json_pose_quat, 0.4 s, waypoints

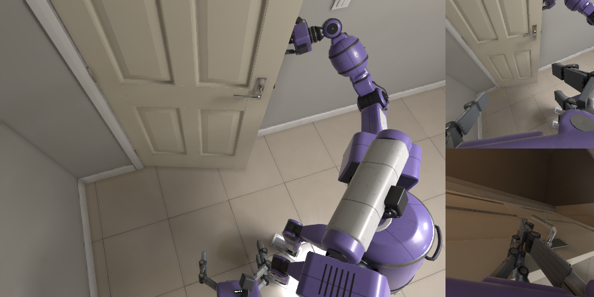R 568 -549 1146, 77 44 -46, -39 -25 -89, 0. L 364 233 1236, 41 -71 -58, -86 -51 2, 128. Camera 388 316 1988, 16 -40 -90, -89 -45 5
{"right": {"position": [0.568, -0.549, 1.146], "rotation": [0.447, -0.744, 0.420, -0.265], "gripper": 0.000}, "left": {"position": [0.364, 0.233, 1.236], "rotation": [0.235, 0.775, -0.433, 0.396], "gripper": 0.128}}

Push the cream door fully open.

{"right": {"position": [0.550, -0.513, 1.147]}, "left": {"rotation": [0.238, 0.774, -0.431, 0.398]}}
